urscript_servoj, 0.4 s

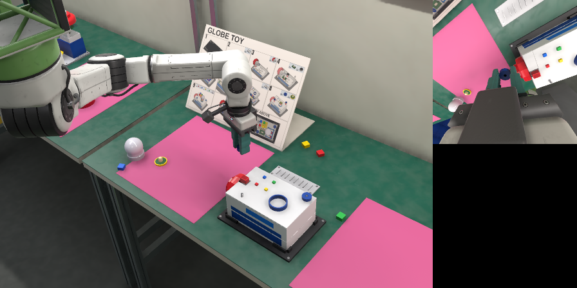R joints -50 67 91 89 -67 -89 -31, 815 9 146, 0 0 -100, -15 -99 0, 25. Torso joints 536. Base. Camera 142 -854 1068, 43 64 -64, 78 -62 -8
servoj([-0.8760, 1.1734, 1.5805, 1.5515, -1.1723, -1.5546, -0.5328])
rq_move(188)
set_torso([0.536])
set_base([0.000, 0.000, 0.0000])

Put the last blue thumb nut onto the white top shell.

servoj([-0.8583, 1.0761, 1.5157, 1.7146, -1.0835, -1.6875, -1.3872])
rq_move(222)
set_base([0.000, 0.000, -0.0001])
